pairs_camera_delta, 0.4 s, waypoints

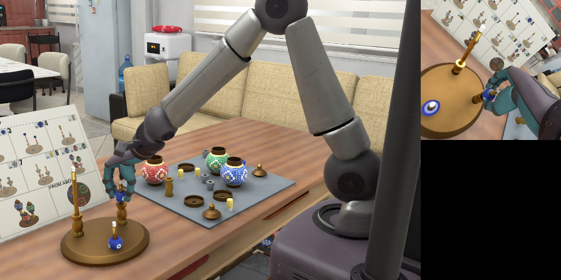R -223 135 1055, -5 94 35, -84 -23 49, 26, tips 15 25 124, 24 66 125, 6 67 125, -10 43 56, -22 41 51. Base. Camera 566, 2 -95 -31

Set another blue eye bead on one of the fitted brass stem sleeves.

position x=+0 y=+9 z=+3 rotation rx=+0.1 ry=+0.0 rz=+0.1 grip=-15 thumb thumb_x=+2 thumb_y=+8 thumb_z=-2 index index_x=-1 index_y=-4 index_z=-1 middle middle_x=+0 middle_y=-3 middle_z=-1 ring ring_x=+0 ring_y=+0 ring_z=+1 little little_x=+0 little_y=+0 little_z=+0 | base forward=+0 left=+0 turn_left=+0.0
